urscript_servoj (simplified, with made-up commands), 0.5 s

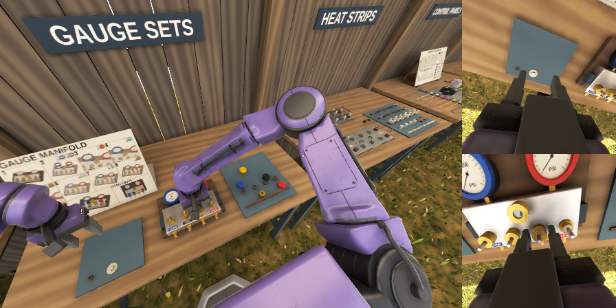R joints 119 12 51 107 -50 -63 91, 420 -21 68, 0 0 -100, 5 -100 0, 36. L joints 128 72 51 121 68 99 -155, 427 306 143, 0 0 -100, 19 -98 0, 50. Torso joints 784. Base. Camera 124 -32 644, 64 -28 -72, -40 -92 0
right: servoj([2.0798, 0.2098, 0.8818, 1.8653, -0.8674, -1.0936, 1.5831])
right: rq_move(158)
left: servoj([2.2310, 1.2591, 0.8821, 2.1075, 1.1798, 1.7221, -2.7020])
left: rq_move(119)
set_torso([0.784])
set_base([0.000, 0.000, 0.0000])

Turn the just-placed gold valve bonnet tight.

right: servoj([1.8949, 0.3307, 1.0639, 1.8641, -0.9982, -1.3142, 0.5267])
left: servoj([2.2280, 1.2584, 0.8811, 2.1075, 1.1788, 1.7189, -2.6999])
set_torso([0.785])
set_base([0.000, 0.000, -0.0002])
